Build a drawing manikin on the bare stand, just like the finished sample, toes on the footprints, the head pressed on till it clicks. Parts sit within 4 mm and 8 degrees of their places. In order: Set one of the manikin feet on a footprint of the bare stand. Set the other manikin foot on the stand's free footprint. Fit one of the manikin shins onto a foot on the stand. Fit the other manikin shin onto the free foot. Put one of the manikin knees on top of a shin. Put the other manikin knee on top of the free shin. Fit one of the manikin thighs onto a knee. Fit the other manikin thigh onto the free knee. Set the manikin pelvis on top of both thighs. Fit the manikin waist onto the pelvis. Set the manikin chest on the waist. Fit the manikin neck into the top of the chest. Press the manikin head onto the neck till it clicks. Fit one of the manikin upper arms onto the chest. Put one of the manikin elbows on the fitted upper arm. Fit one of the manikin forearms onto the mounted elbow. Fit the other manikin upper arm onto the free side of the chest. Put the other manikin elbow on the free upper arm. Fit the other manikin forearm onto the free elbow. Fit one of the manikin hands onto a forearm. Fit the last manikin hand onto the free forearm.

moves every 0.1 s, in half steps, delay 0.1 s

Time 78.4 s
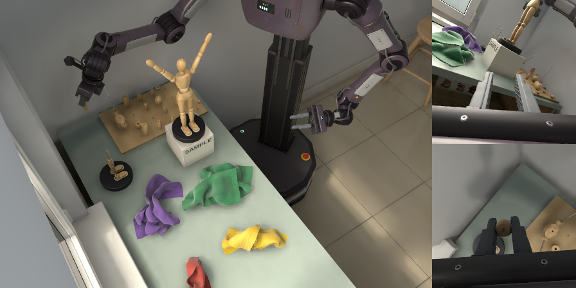C555 R376788500454589501519509598018e452763565 L569842516403488479486457589030e651770533

R480408453498498504500
R491410454496504503500
R504424460496508503500
R510442469497508501500
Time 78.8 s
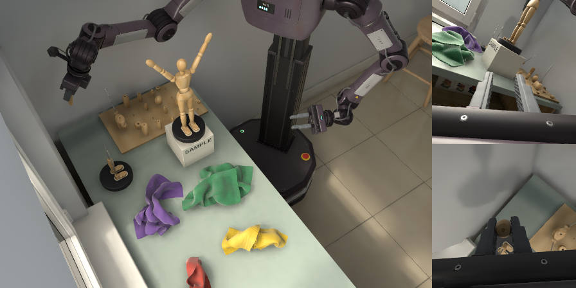C555 R373769490453588500521511597018e448751555 L569842516403488479486457589030e651770533

R508466484
hold
hold
hold
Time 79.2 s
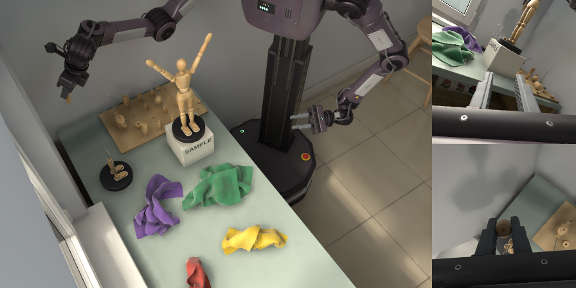C555 R374765487453588501522511597018e448749552 L569842516403488479486457589030e651770533

hold
hold
R504498502
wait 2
R503498504
R503504504e502508501 L502504501
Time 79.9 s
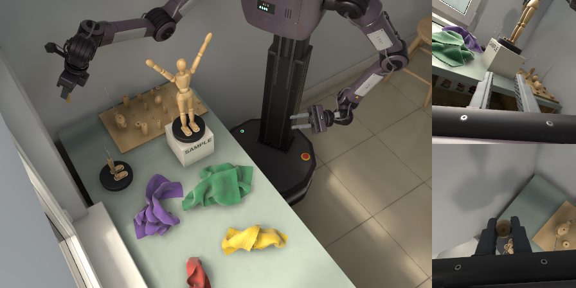C555 R374765487453588501522511597018e448749553 L569842516403488479486457589030e651770533

R504514502e502518501 L502514501e499516497
R504524502e500526500 L500526500e499526497
R502532501e498532499 L499534502e500536500
R502542501e498538499 L501542503e497542501
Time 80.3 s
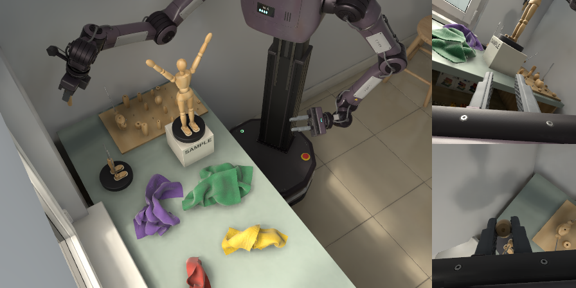C555 R374771487453588501522511597018e448755553 L569848516403488479486457589030e650776533

R501548503e499542502 L502550501e491548505
R503548504e499542502 L502548501e491548505
R503540504e498538499 L502542501e497542501
R501536503e499536497 L502538501e501540498
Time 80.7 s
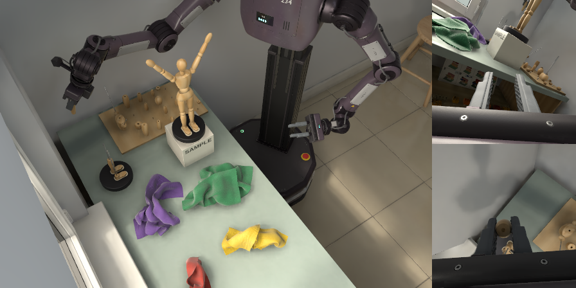C555 R374781487453588501522511597018e448765553 L569858516403488479486457589030e649786534

R502536501e499538497 L502540501e501540498
R502538501e498538499 L502542501e500542500
R504536502e499538497 L501538503e501540498
R503538504e498538499 L501538503e502540496
